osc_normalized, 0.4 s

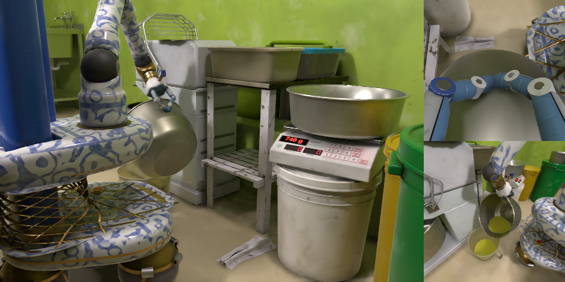R 382 132 512, -3 -69 -72, -85 40 -35, 0, tips 0 -7 141, 7 1 142, -8 3 147. Camera -414 -1027 769, 64 72 -26, 75 -66 1

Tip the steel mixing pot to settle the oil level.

[0.000, 0.000, 0.000, 0.000, 0.000, 0.000, 0.84, 0.000, 0.000, 0.000, 0.000, 0.000, 0.000, 0.000, 0.000, 0.000]
